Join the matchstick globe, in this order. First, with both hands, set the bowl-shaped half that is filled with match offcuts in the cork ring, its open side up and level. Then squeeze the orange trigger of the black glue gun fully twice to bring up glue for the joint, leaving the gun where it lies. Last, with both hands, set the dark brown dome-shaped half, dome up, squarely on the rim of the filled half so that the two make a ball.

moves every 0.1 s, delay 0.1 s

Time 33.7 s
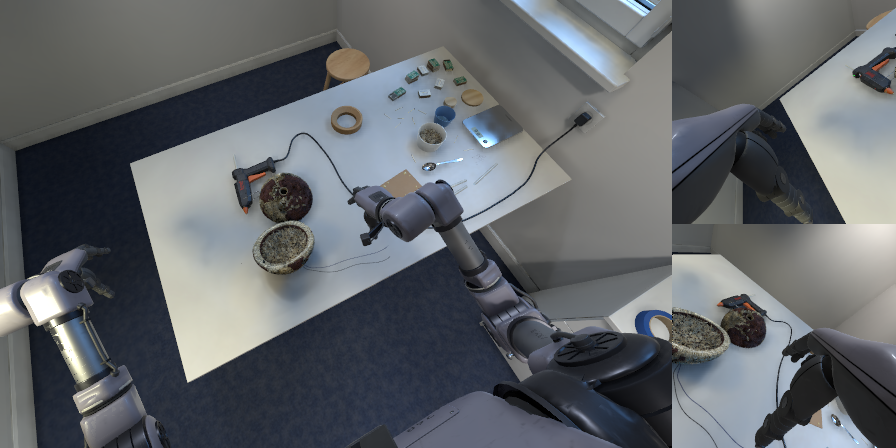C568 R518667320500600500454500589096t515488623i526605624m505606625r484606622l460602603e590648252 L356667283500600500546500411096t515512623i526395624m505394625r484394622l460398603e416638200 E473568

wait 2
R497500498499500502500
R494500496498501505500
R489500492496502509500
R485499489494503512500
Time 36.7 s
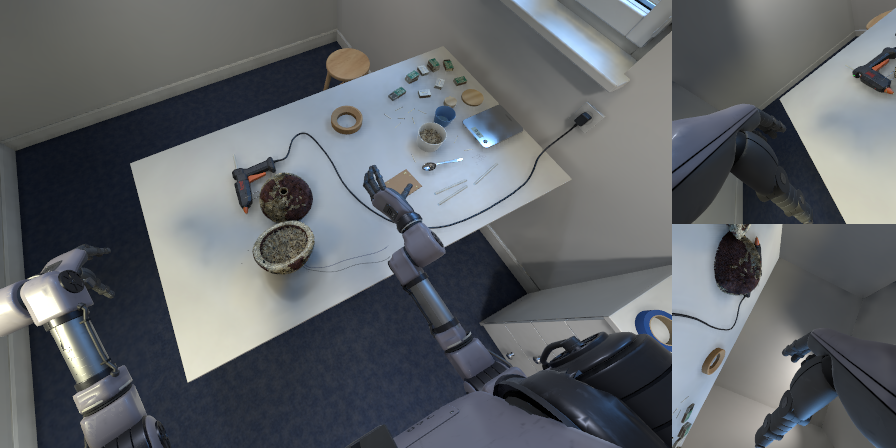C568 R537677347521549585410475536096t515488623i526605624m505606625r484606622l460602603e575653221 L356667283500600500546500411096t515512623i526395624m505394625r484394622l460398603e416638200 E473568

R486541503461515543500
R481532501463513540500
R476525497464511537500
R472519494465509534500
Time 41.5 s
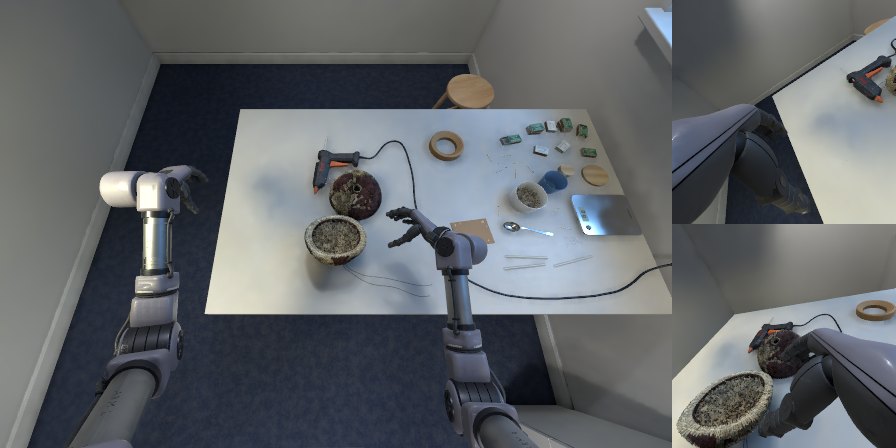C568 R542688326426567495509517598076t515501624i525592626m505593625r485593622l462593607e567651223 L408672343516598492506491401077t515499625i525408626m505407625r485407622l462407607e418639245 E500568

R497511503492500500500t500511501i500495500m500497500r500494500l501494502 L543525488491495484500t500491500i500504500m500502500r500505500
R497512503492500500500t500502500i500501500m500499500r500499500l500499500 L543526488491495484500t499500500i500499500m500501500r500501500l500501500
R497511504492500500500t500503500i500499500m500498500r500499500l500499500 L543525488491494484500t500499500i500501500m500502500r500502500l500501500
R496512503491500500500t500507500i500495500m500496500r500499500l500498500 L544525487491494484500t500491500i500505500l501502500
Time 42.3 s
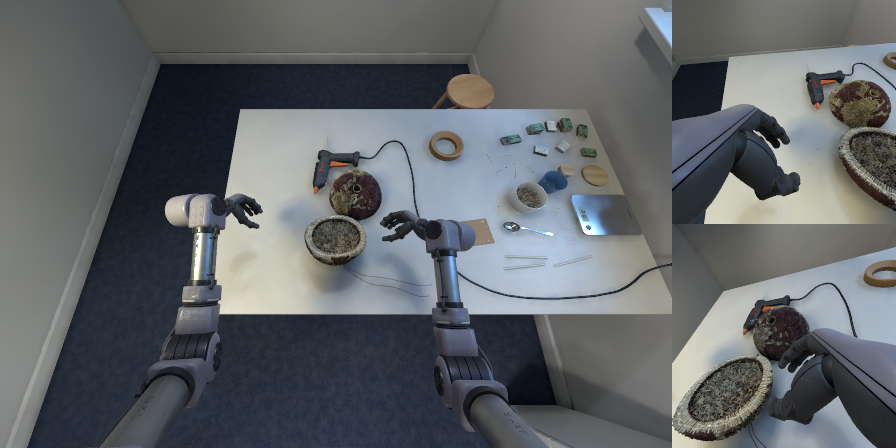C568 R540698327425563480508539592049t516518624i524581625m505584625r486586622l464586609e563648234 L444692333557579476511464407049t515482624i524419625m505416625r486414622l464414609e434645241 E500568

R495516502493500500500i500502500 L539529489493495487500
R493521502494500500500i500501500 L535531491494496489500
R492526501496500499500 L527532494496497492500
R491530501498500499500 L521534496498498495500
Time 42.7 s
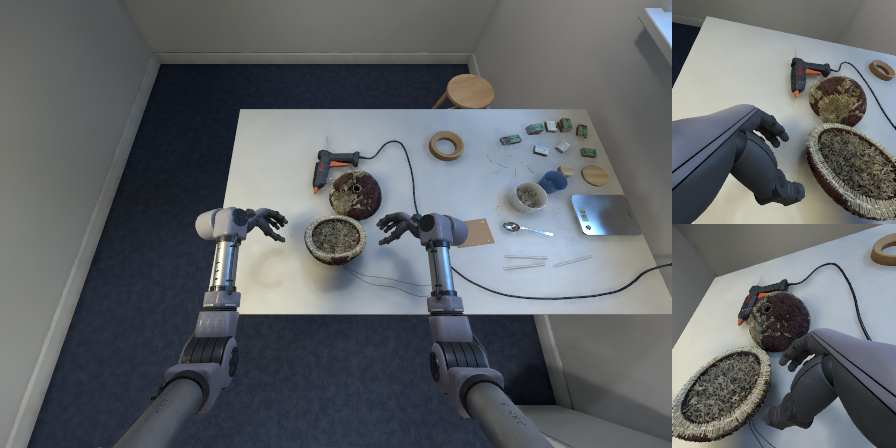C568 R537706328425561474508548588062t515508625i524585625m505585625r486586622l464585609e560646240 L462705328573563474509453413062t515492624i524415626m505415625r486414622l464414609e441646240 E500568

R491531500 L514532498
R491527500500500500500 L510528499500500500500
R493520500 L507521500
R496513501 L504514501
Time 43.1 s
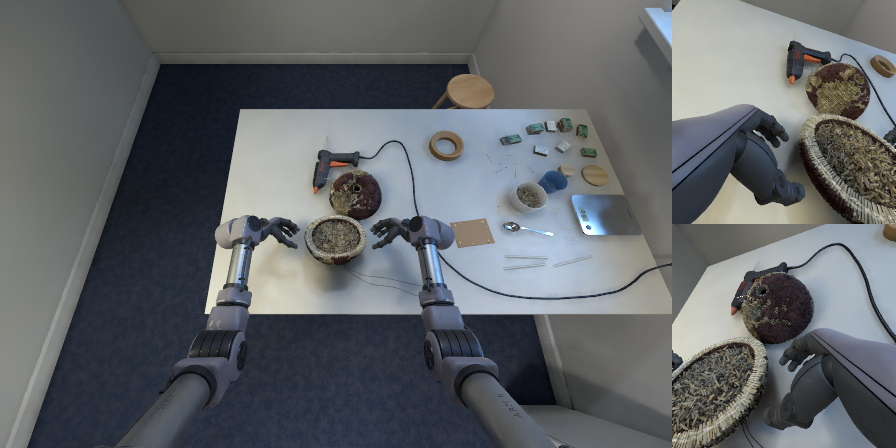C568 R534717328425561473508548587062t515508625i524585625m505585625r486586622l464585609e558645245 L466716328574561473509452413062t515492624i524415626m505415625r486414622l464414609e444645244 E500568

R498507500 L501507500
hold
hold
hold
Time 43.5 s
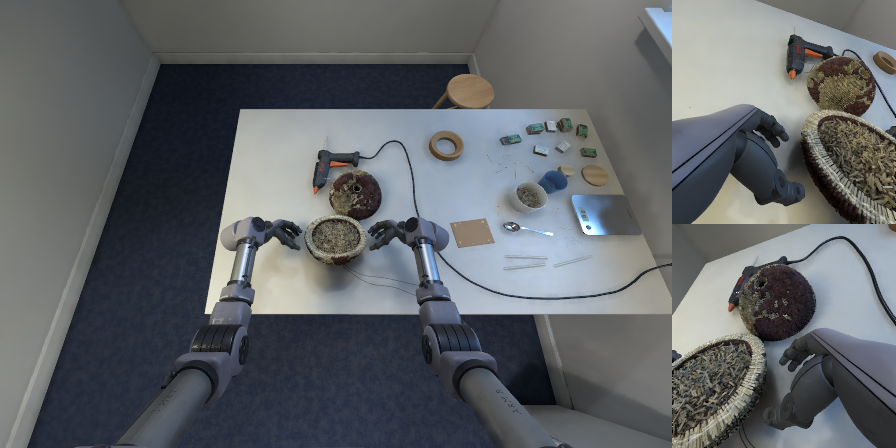C568 R533719328425561473508548587062t515508625i524585625m505585625r486586622l464585609e557644246 L467719328574562474509452413062t515492624i524415626m505415625r486414622l464414609e444644245 E500568

R499500500 L502500500
R491500500 L509500500
R483500500499500500500 L517500500
R479500499 L520500500499500500500
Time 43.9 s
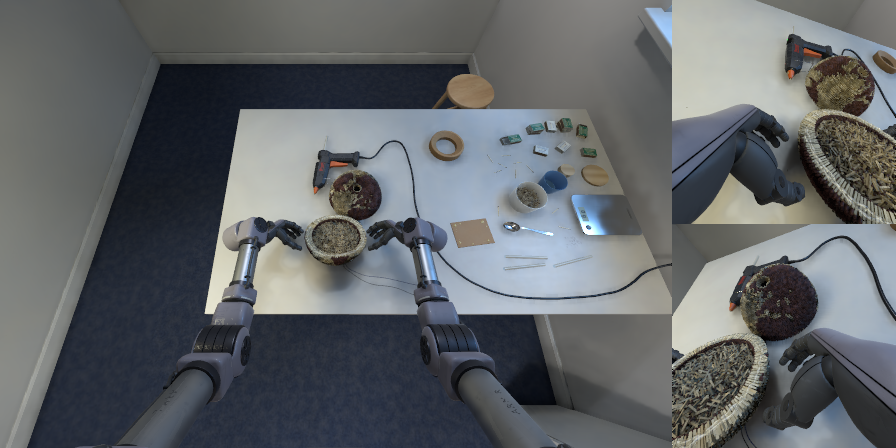C568 R528719328425561473508549587062t515508625i524585625m505585625r486586622l464585609e555644246 L472719328574562474509452413062t515492624i524415626m505415625r486414622l464414609e447644245 E500568

R482500500 L518501500
R488500500 L512500500
hold
Rr500499500
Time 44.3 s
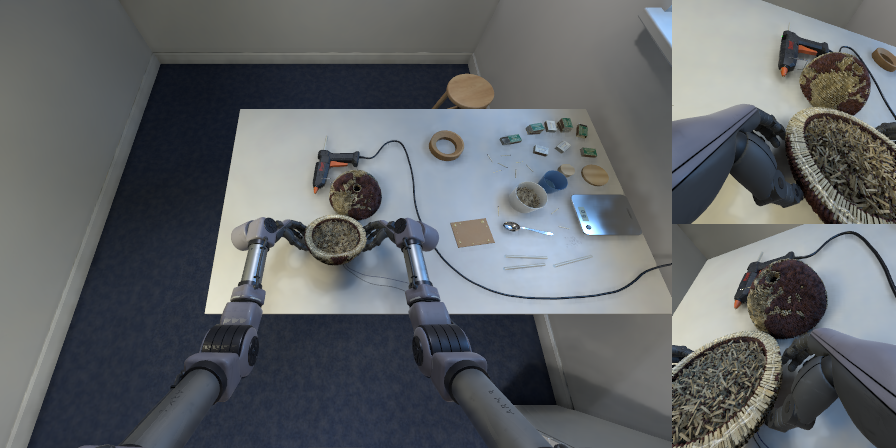C568 R526720328426561473509549587064t512507624i524588625m505585625r486586622l464585609e552644246 L474719328573562473510451413064t512492624i524412625m505415625r486414622l464414609e449644245 E500568

Rt504506500i500496500m500498500r500496500l501496500 Lt504499500i500504500
R494498500t504508500i500495500r500495500l501495500 L507498500
R493492500 L507492500501501499500t505499500i500505500
R493484501502499501500 L508484500502501499500
R492473502507499501500 L508475500507500499500i499506500
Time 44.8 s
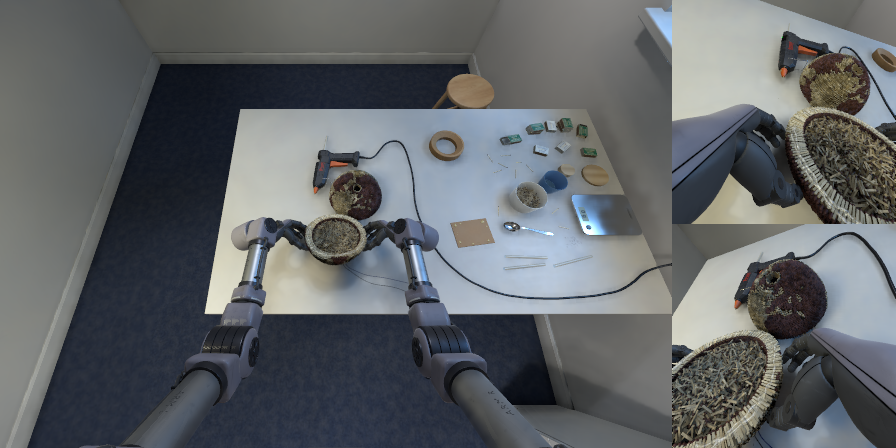C568 R526718328426562473509549587062t511510624i524589625m505584625r486581622l465580609e552645244 L474717328573563474510452413064t513492624i524411625m505415625r486414622l464414609e450645243 E500568

R492466502512500501500t504503501i499494501 L508467501511500498500t506500501i499507501
R492461504514500501500t505501501i500495501m500501500 L508462503514501498500
R492459508516499502500 L508459507515501498500t507499501i499508501
R493457514516499502500t506500500i500496500 L509459513516501498500
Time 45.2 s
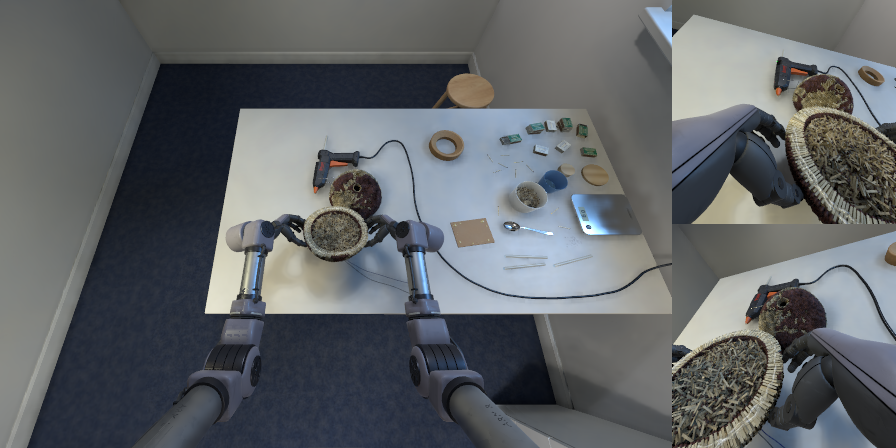C568 R524706327427566484509534594062t509509624i524589625m505584625r486581622l465580609e549649231 L472705326573567485511467406065t513493624i524413626m505415625r486414622l464414609e449650230 E500568

R494460516515499502500t506501500i500496500 L510461515515501498500t504494500i500504500m500501500r500503500l501503500
R493466516513499502500t506504500i500494500m500499500 L509467516512501498500t503486500i500506500m500504500r500505500l501505500
R493472515510499502500t506503501i500495501 L508473514510501498500t503477498i499511499m500506499
R493479511507499502500t505502501m500500499 L507480511508501498500t504478498
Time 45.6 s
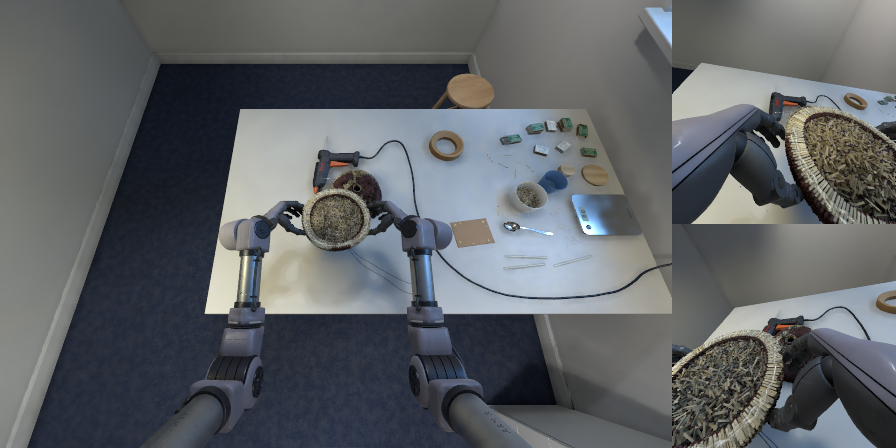C568 R526689337427568498509513599062t510509624i524589625m505584625r486581622l465580609e551649232 L475688337573568499511487401058t511488624i524412625m505418625r486418622l465419609e452649232 E500568

R493486507505499501500t505500501i500496501m500501500 L508487507505501498500t505488499i499509500m500501500
R494492504i500496500 L508492504t506496500i499508500m500498500
Rt506505500i500494500m500499500 Lt506503501i500505501m500497501
Rt506507500 Lt506505501i500503501m500497500
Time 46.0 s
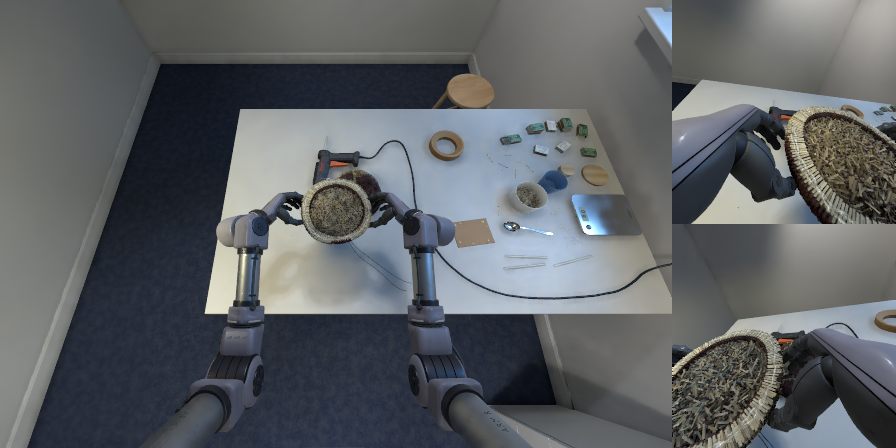C568 R526685339427568501509509599064t509507624i524589625m505584625r486581622l465580609e550649233 L475685338573568502511492401052t509482624i524413625m505418625r486419622l465419609e452649232 E500568

Lt506506501i500502501
Lt506506501i500501500m500498500
L506499500
Lt507504501i500501500
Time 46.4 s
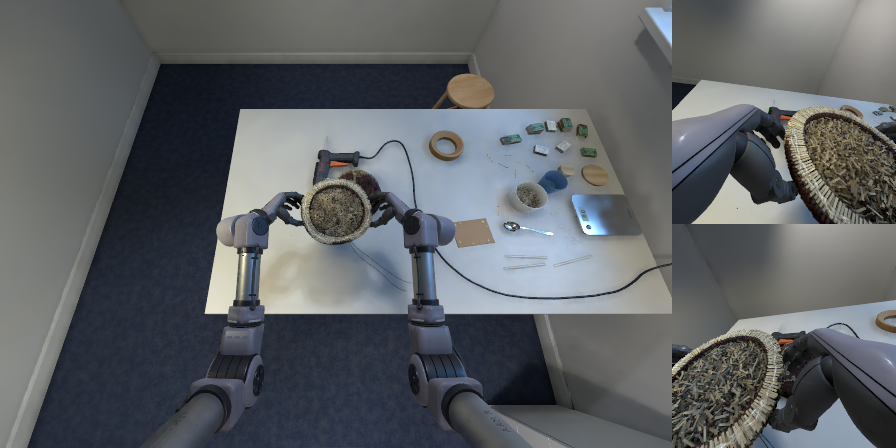C568 R526685339427568500508509599062t508509624i524589625m505583625r486581622l465580609e551649233 L475685338573568502510492401058t508488624i524413625m505416625r486419622l465419609e452649232 E500568

Rt507504501 B501499500
Rt507503501i500496500m500501500 Lt506503500i500501500 B504496500
Rt507502501 B509491499
Rt507502501i500497500 Li500501500 B515486498
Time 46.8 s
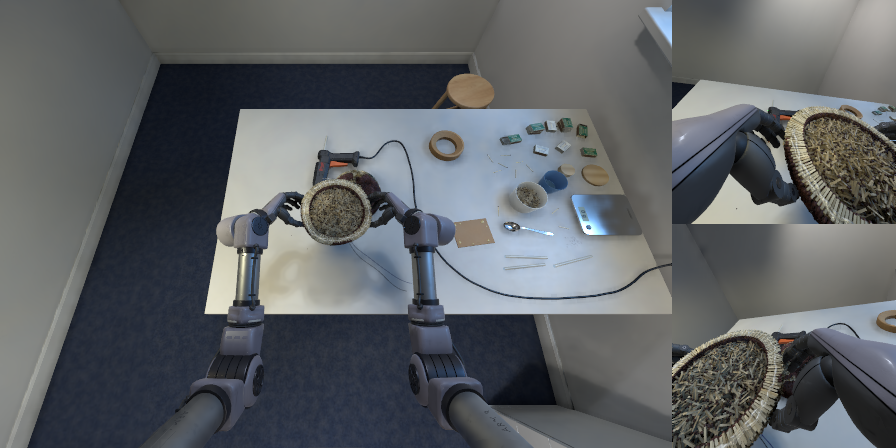C568 R526685339427568500508509599063t508508624i524588625m505583625r486581622l465580609e552649234 L476685339573568502510492401062t508490624i524412625m505415625r486419622l465419609e453649234 E500568

R496498502t508502500 Lt507502501 B521481498
Lm500499500 B526476498
Rt508504501i500497500 B530471498
Rt507503501 B534467497
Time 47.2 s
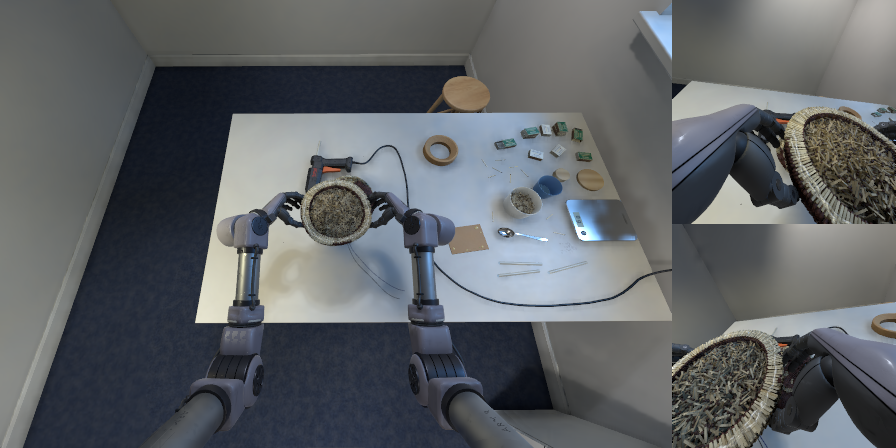C568 R523687339427568501509508599064t508507623i524588625m505584625r486581622l465580609e546650234 L472686340574568500508492401064t508492624i524412625m505415625r486419622l465419609e447650234 E500568

Lt507497500i500502500m500501500 B539463496
Rt508502501i500498500 Lt507493500i500505500m500502500 B543460496
Lt507492500 B546457496
Rm500501500 Lt507495501i500504501 B548454496
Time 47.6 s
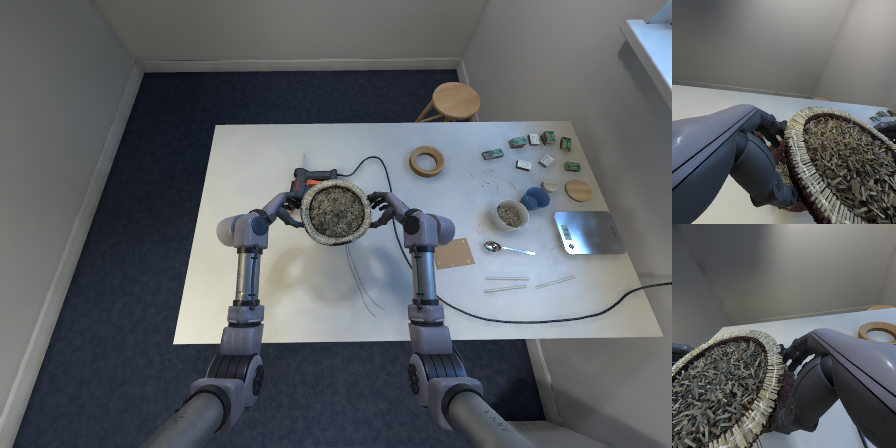C568 R527687336427568501509509599064t508507623i524588625m505584625r486581622l465580609e553650233 L477687336574568501509492401062t508491623i524411625m505416625r486419622l465419609e455650233 E500568

Rt507501501 Lt507498501 B549452496
Lt507499501i500503500m500499500 B552450495
Lt507500501 B553450495
Rt507502501 Lt507500501 B554449495
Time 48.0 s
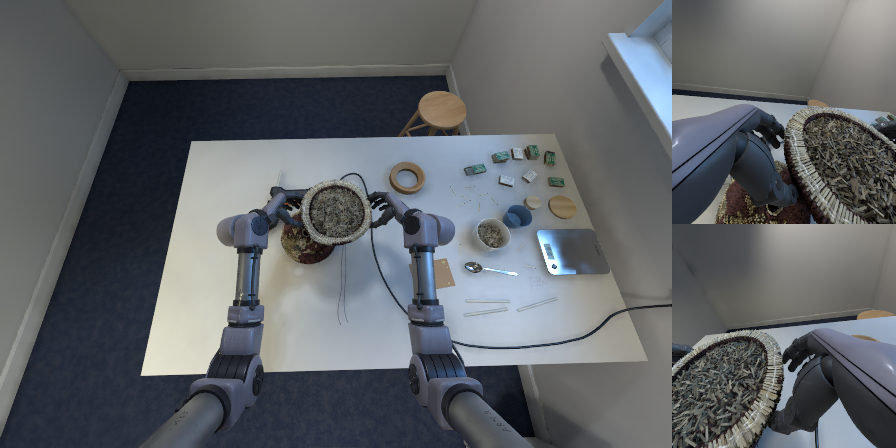C568 R537687341427568500508509599065t508506623i524587625m505585625r486581622l465580609e562650236 L487686341574568502510492401063t508491624i524411625m505416625r486419622l465419609e463650235 E500568

Rt507505501i500497500m500499500 Lt507500501i500502500m500499500 B553449495
Lt507500501 B553449495
B553450496
B551452496
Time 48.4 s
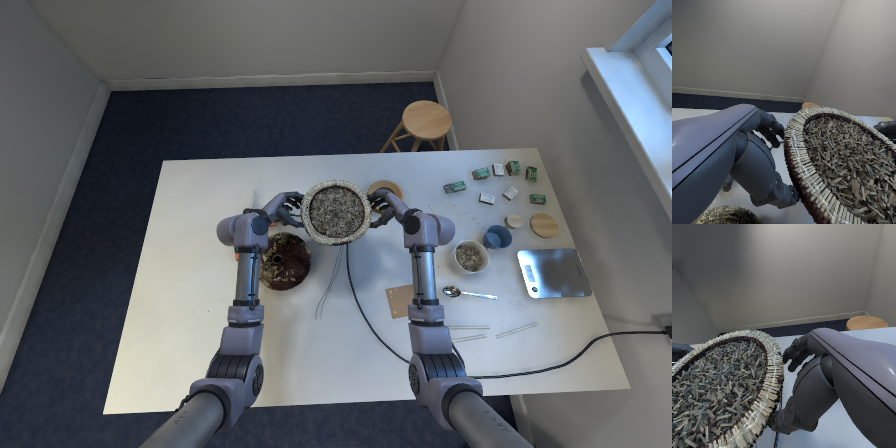C568 R531683347427568500508508599064t507507624i524588625m505584625r486581622l465580609e556646242 L481683347574568501509492401063t508492624i524411625m505415625r486419622l465419609e457646241 E500568

Rt508503501 B550452496
Ri500498501m500501501 Lt507498500i500503500 B548454495
Rt508502501 Lt507497501 B544458496
B540462496
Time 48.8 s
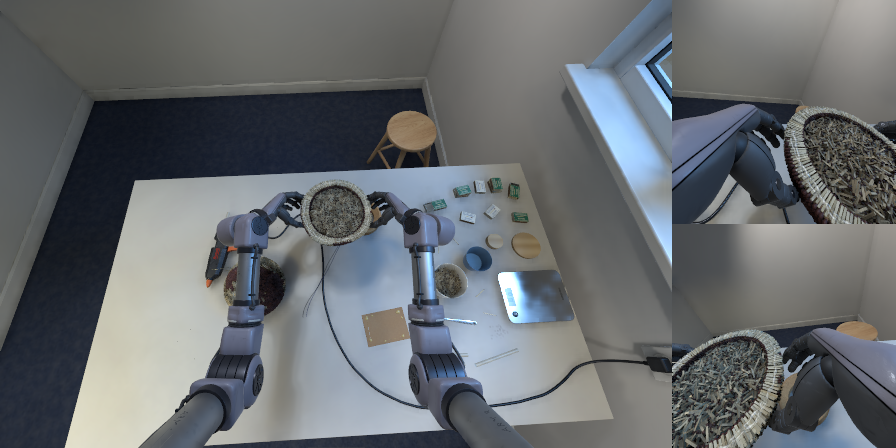C568 R527688339427568501510508599064t507507624i524588625m505585626r486581622l465580609e550652233 L477688340574568500508492401063t508491624i524411625m505415625r486419622l465419609e451652234 E500568

Rt508504501i500497500m500499500 Lt507499501 B536466497
Rt508508501i500495500 Li500502501 B532470497
Lt507500500 B528474498
B523478498
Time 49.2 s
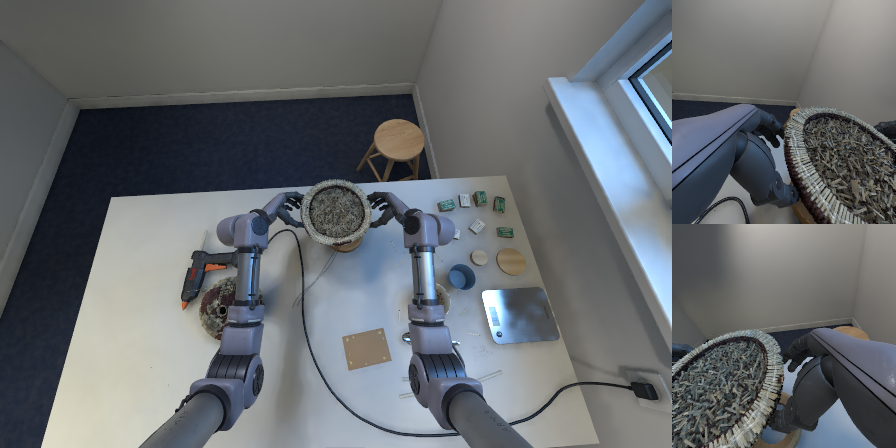C568 R528686339427568500508508599063t508508624i524588625m505584626r486581622l465580609e553649234 L478685339574568501509492401063t508491624i524411625m505415625r486419622l465419609e454649233 E500568

Rt507506501 Lt507499501i500503500 B518483498
Rt507505501 B513488499
Rt507503501i500496500 Lt507500501 B507493500
hold
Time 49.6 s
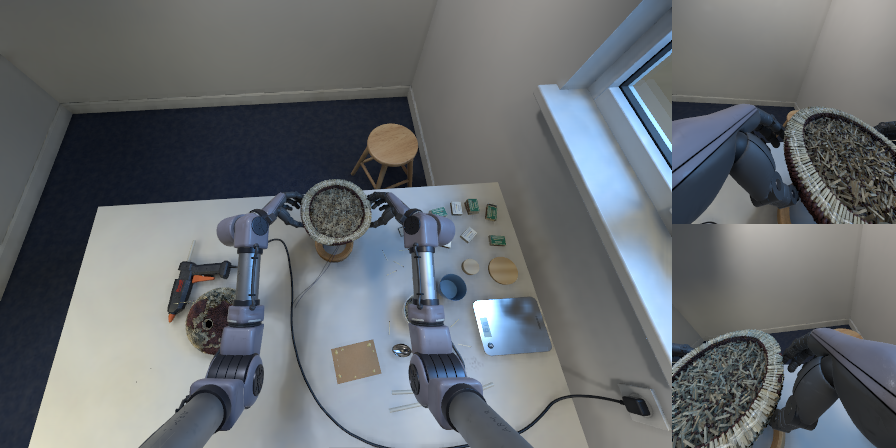C568 R523685336427568499507509599063t507508624i524588625m505584626r486581622l465580609e549648231 L473684335574568502511492401063t508491624i524411625m505415625r486419622l465419609e450648229 E500568

Lt507498500i500503500
Rt508505500i500496500 Lt507498501
Rt508507500i500495500
Lt507499501
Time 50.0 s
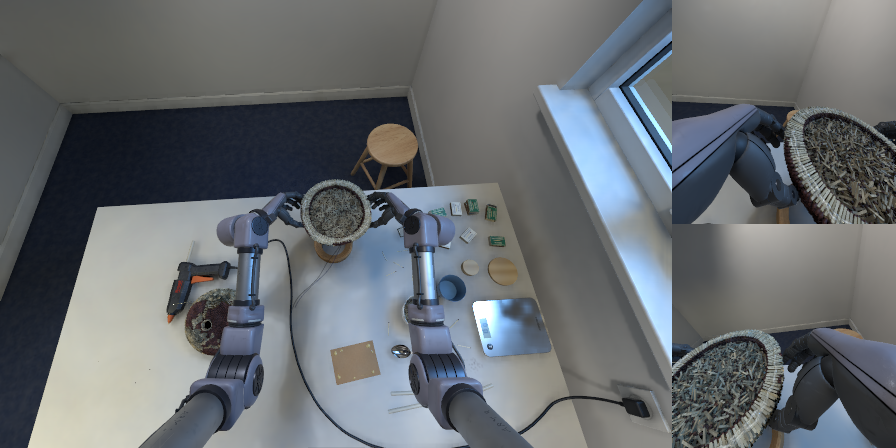C568 R527687334427568499507509599063t507508624i524588625m505584626r486581622l465580609e553650229 L477687333574568502510492401063t508491624i524411625m505415625r486419622l465419609e454650227 E500568

Rt508505501i500496500 Li500502500
Rt508503501
Rt508502501i500497500
Rt508502501 Lt507500500
Rt508501501 Lt507501501
Rm500501500
R494503499 L505504499
R492510497499501501500t508501501 L504511496499500499500
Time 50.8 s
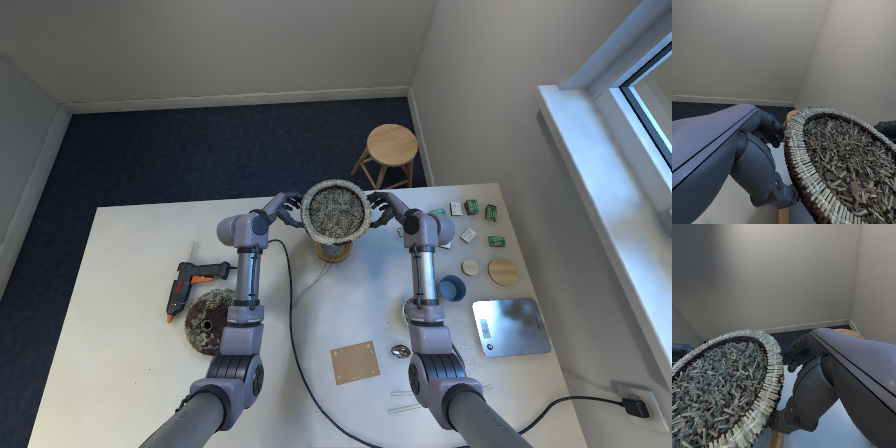C568 R527687334427568499507508599064t507507623i524588625m505585626r486581622l465580609e553650228 L477687333574568502510492401064t508492624i524411625m505415625r486419622l465419609e454650227 E500568

R491519492498501501500i500498501 L503520492498500498500t507498501i500503501
R489526489498501501500 L503528489498500498500t507494501i500505501m500501500
R489531487497500500500t508503501i500498500 L503534487497500498500t507492501i500506501m500502500
R489533487497500500500t508507501i500495500m500499500 L503536486497500497500t507490500i499507500
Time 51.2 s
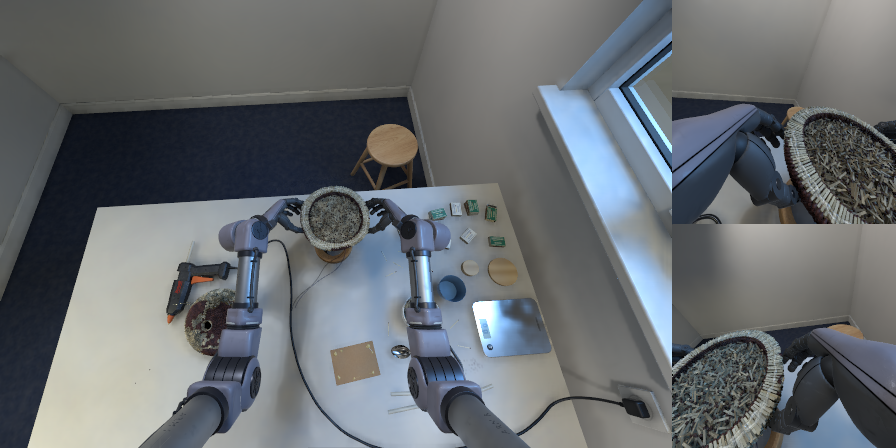C568 R526696330427568498508511599065t507506623i524588626m505585626r486581622l465580609e552651226 L476696330574567500510489401063t507491624i524411625m505415625r486419622l465419609e452651225 E500568

R490531491t508508501m500498500 L503533490
R490531494499501501500 L504532493t508493500i499507500
R492526497t508508501 L506526497499499499500t508497500i499506500
R493521500 L507521500t508499501m500499500
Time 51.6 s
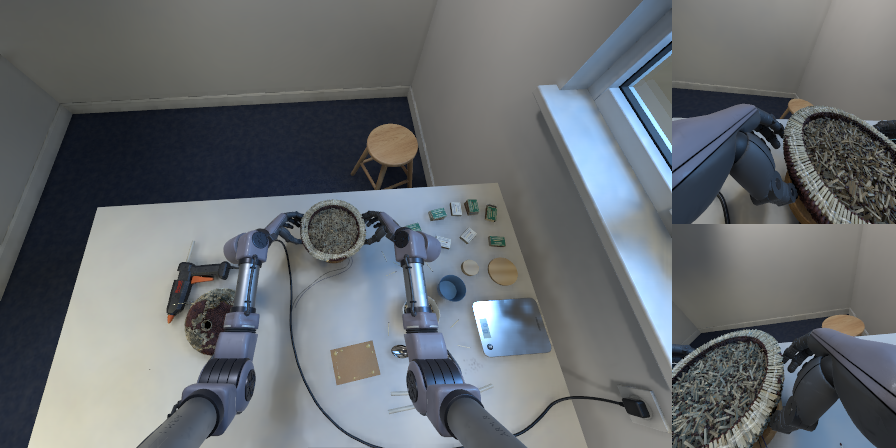C568 R524709326428569496508513599064t507507624i524589625m505583626r486581622l465580609e552651226 L475710325575566498510487401061t507489624i524409625m505417625r486419622l465419609e449651225 E500568

R493515501t508506501 L507515501t508500501i500505500
R493510501t508504501i500495500m500501500 L507510500t508500501
R493507501t508503501i500496500 L507507500t508500501i500503501m500499500
R493506501t508502501 L508506500t508501501
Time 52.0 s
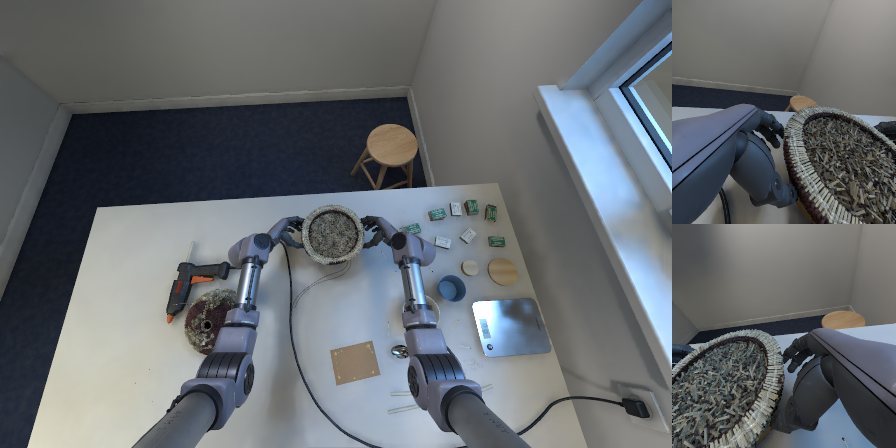C568 R524716326428569496508513599064t507507624i524589625m505583626r486581622l465580609e552650228 L475717325575566499510486402062t507491624i524410625m505416625r486419622l465419609e449650228 E500568

R493503502 L508503501m500499500
Lt508499501
Rt509504501 Lt508495501i500505500m500501500
Rt509505501i500496501 Lt508490501i499507500m500502500
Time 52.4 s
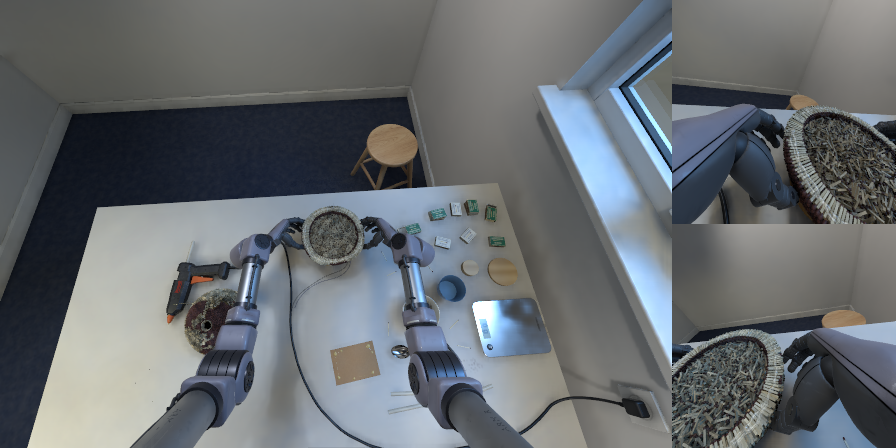C568 R524717326428569496507513599064t506507623i524588625m505584626r486581622l465580609e552650229 L475718325575566498510486401064t507493624i524410625m505416625r486419622l465419609e449650228 E500568

Rt508505501 L506500500t508486500i499509500m500503500
R499499500t508503501i500497501m500502500r500502500l500502500 L500500500t508490500i499507500m500501500r500498500l500498500
R506499500t507499501i500501500m500505500r499507500l499504500 L493500500500500499500t507499501i500502500m500495500r499493500l499494500
R515498501t507495501i500503500m500508500r499511500l498510499 L485498501t506509501i500497500m500490500r499489500l498490499
R523495502t505493501i500505500m500507500r499510500l498508499 L478495501t504513500i501493500r499490500
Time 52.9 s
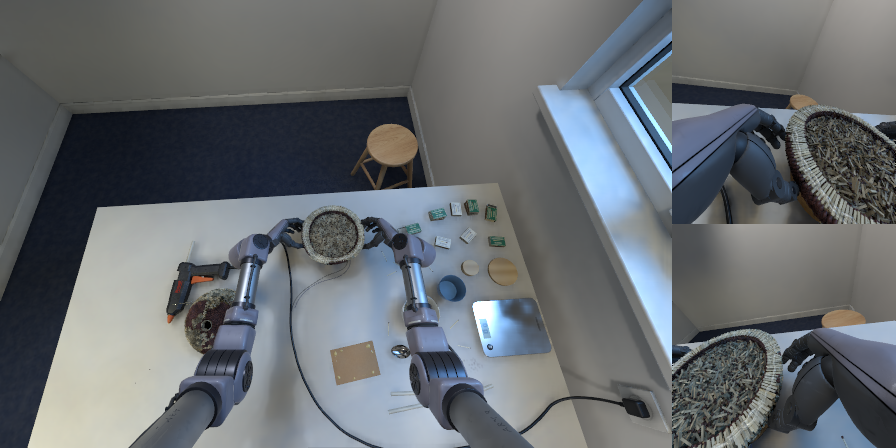C568 R526717326427568496508513599066t511507624i524588626m505587626r486585622l464583609e555650228 L473718325576566498510486401059t513488624i524414625m505415625r486415622l464415609e447650229 E500568

R524483501t503495500 L476483501m500494500
R520467499t501498500 L479468499i500498500l500498499
R518459499l500501500 L476460498500501504500t500501500
R517460499 L471460497501502509500
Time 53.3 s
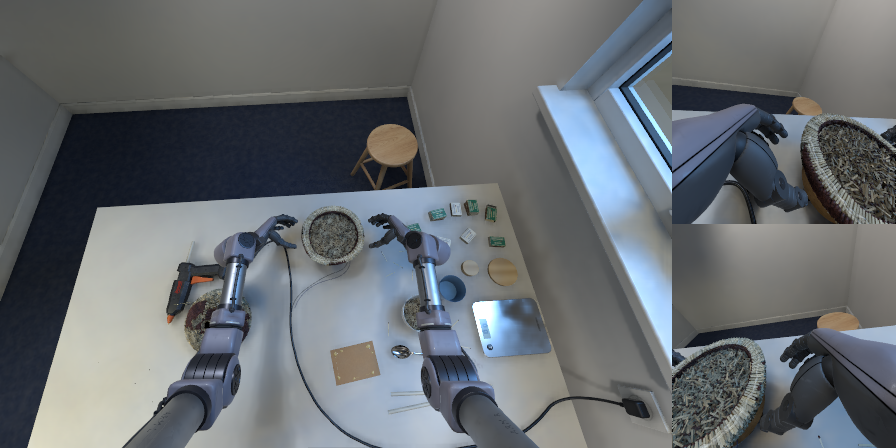C568 R535707326427568497508513599077t515501625i525593626m505592626r485593622l463590608e561651224 L463708325575566498510486401077t515499624i525407625m505407625r485407622l463409608e440651224 E500568

R514472498l500501500 L467472496502502513500
R511483497501499501500l500501500 L466485495502503516500
R509491497 L465493494502503518500
R509493498502500501500 L465494494502504518500
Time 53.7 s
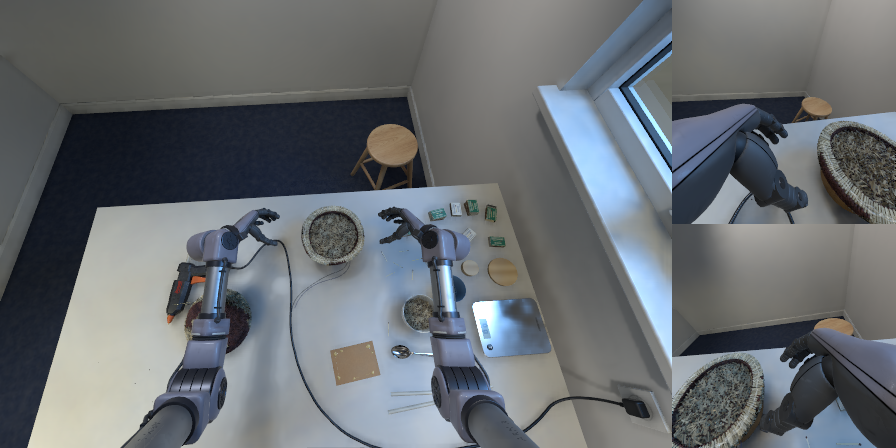C568 R541697325427568497507513599077t515501625i525593626m505592626r485593622l463591608e565652222 L449699323560580498509490401077t515499624i525407625m505407625r485407622l463411609e434651220 E500568

R510492497 L464494494502504518500
R510493496501500501500 L466495494502503518500
R510492498 L466495494502503519500
R510493498501500501500 L466495494502503519500
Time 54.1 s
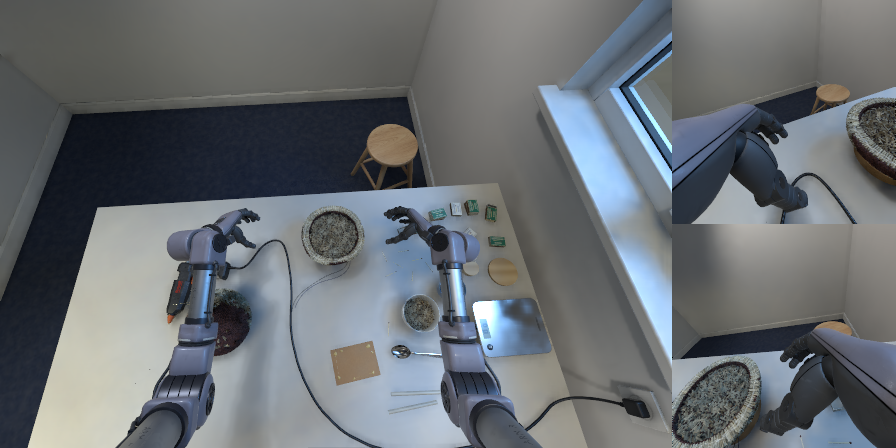C568 R545693324426567498508511599077t515501625i525593626m505592626r485593622l463591608e570652220 L432697320534594498506496400077t515499624i525407625m505407625r485407622l463411609e429651217 E500568

R509492498502500501500 L466495494502503518500
R508493497 L469496494501503516500
R507495497 L474497495501503514500
R506495498 L478497496501502512500
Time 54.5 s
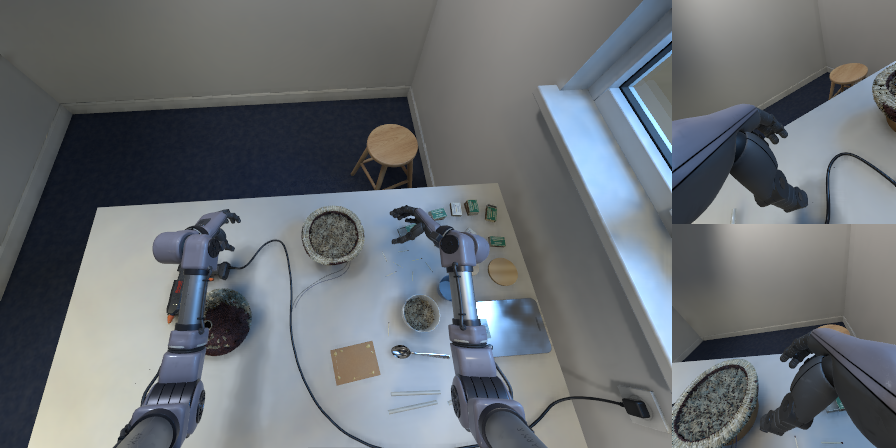C568 R549691323426567500508509599077t515501625i525593626m505592626r485593622l463591608e574651218 L419695318513599499502498400077t515499624i525407625m505407625r485407622l463411609e425650214 E500568

R505496499501500500500 L485498497501501509500
R503498500 L491499499501501506500
R501499500 L495500500
L498500500
